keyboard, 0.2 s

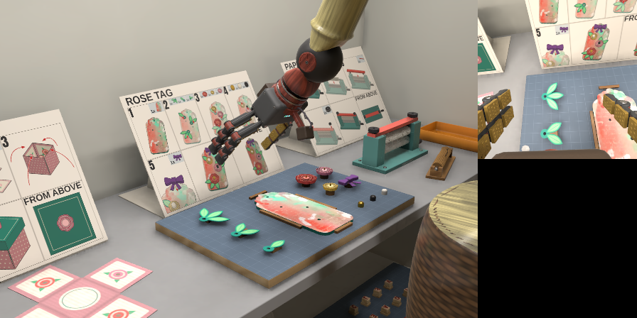R -1 394 1126, -51 76 40, 71 11 70, 132. Camera 582, 0 34 94, 100 1 0

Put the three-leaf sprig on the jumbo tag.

> a7 r1 s5 i1 q2
